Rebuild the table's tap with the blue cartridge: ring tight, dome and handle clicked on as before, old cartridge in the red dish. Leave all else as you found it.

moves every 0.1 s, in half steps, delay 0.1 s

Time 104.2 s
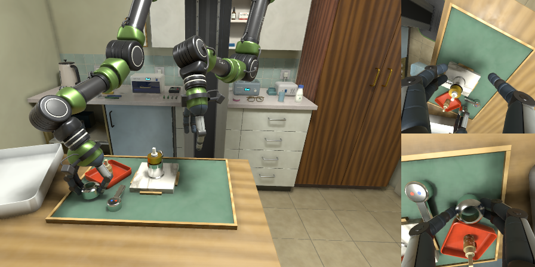C525 R419608380494600500400494504040t500472644i512529646m488530647e431526459 L495576400496599510533511406074t500546646i512455647m488454647e539538480

R520392511 L541496502
R535390519
R555400530
R575416539 L502500502
R594438549
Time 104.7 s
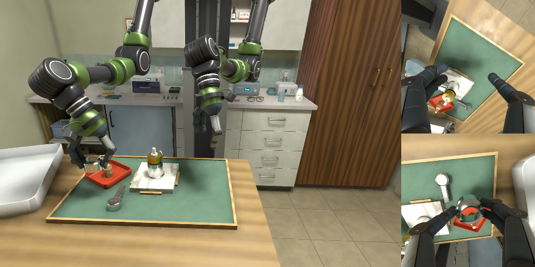C525 R425587383494600500400494504040t500472644i512529646m488530647e435531466 L502576400496599510539510409074t500546646i512455647m488454647e543539482

R605458553
R614476558
R616488560
R614494558
R605496553
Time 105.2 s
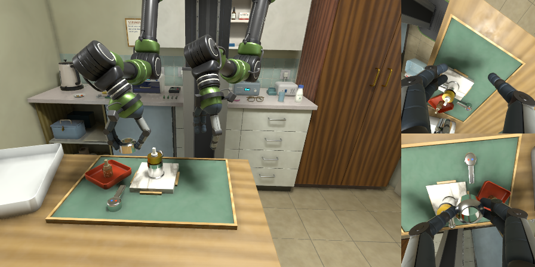C525 R448580395493600500400493504040t500472644i512529646m488530647e444538479 L502576400496599510539510409074t500546646i512455647m488454647e543539482

R581502543
R557508532
R531508518
hold
hold
